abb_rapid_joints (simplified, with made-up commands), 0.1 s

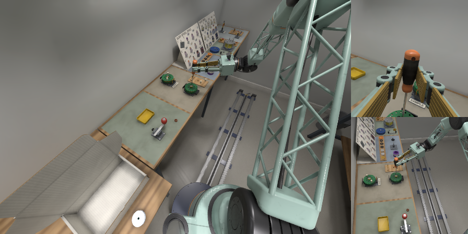R joints 12 54 97 77 86 28, 843 169 228, 3 99 -17, 100 -3 0, 32. Torso joints 166. Base. Camera 52 218 725, 57 7 -82, 12 -99 0
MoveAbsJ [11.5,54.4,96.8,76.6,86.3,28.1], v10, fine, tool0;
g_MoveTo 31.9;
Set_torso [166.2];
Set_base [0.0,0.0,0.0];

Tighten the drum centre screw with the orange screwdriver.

MoveAbsJ [11.5,54.5,96.7,76.5,86.3,28.1], v20, fine, tool0;
g_MoveTo 10.3;
